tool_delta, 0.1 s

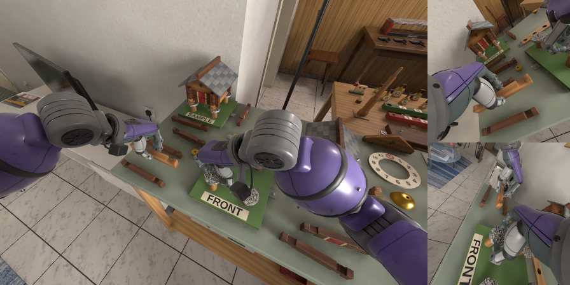R -1 367 212, 0 100 -1, -78 1 63, 27, tips 16 18 107, 17 75 107, 6 45 63, -10 42 56. L -177 364 290, 0 100 0, -42 0 -91, 11, tips 15 -33 124, 24 -58 126, 6 -59 125, -10 -42 56. Base. Head 0 48. Camera 441, 0 74 67, 100 0 0

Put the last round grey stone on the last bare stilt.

R500501504500500500485t501506499i500495498m500500500r500500500 L500500500500500500489t502480493i498510496m500510496r500500500 B500500500
